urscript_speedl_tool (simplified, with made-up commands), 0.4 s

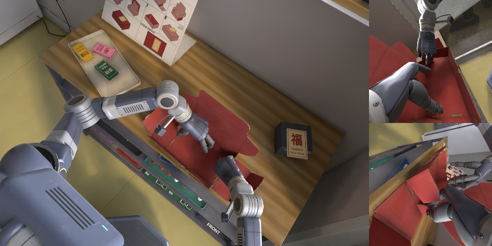R 242 1027 340, 42 72 54, -79 0 61, 0, tips 12 40 124, 20 53 126, 6 52 122, -10 43 56, -22 41 51. L 104 973 409, 1 100 1, -90 0 44, 96, tips 15 10 123, 24 -103 125, 6 -104 125, -10 -40 66, -22 -39 59. Base. Camera 1889, 7 89 44, 100 -8 0

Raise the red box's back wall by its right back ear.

right: speedl(in_tool([0.000, 0.000, -0.001, 0.00, 0.00, 0.00]), a=5)
right: rq_move(255)
right: set_thumb([0.000, 0.000, 0.000])
right: set_index([0.000, 0.000, 0.000])
right: set_middle([0.000, 0.000, 0.000])
right: set_ring([0.000, 0.000, 0.000])
right: set_little([0.000, 0.000, 0.000])
left: speedl(in_tool([0.081, 0.133, -0.041, 0.67, 0.02, 0.00]), a=5)
left: rq_move(0)
left: set_thumb([0.000, 0.000, 0.000])
left: set_index([0.000, 0.000, 0.000])
left: set_middle([0.000, 0.000, 0.000])
left: set_ring([0.000, 0.000, 0.000])
left: set_little([0.000, 0.000, 0.000])
set_base([0.000, 0.000, 0.000])
